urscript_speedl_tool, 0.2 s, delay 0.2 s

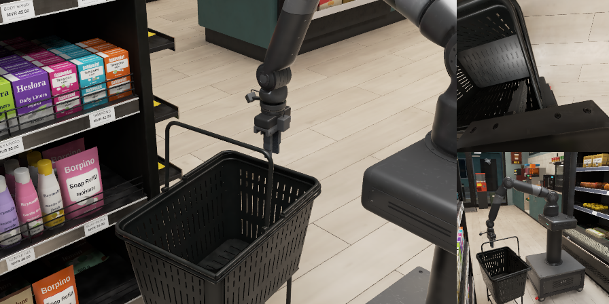R 106 829 1547, 0 100 0, 60 0 80, 27. Camera 1386, -1 47 88, 100 2 0

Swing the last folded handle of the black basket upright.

speedl(in_tool([0.002, -0.004, 0.071, 0.00, 0.00, 0.00]), a=5)
rq_move(193)
